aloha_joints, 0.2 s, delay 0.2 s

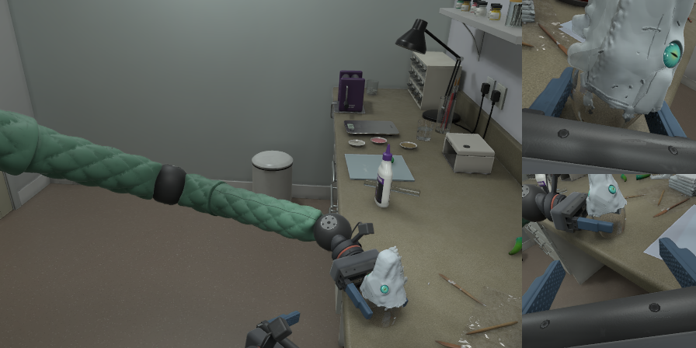R joints 61 9 -75 81 -110 16 -12, 849 349 80, 33 92 -21, 94 -34 0, 110. L joints 28 54 -24 81 118 -36 117, 921 525 40, 76 -60 -26, -62 -78 0, 75. Torso joints 579. Camera 1028 -188 650, -43 80 -43, 88 47 0
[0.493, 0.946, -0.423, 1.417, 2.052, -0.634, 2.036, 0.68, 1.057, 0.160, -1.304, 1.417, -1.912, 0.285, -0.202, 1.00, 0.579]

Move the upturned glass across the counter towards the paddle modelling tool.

[0.488, 0.939, -0.420, 1.413, 2.052, -0.633, 2.028, 0.59, 1.057, 0.160, -1.305, 1.417, -1.911, 0.285, -0.203, 1.00, 0.579]
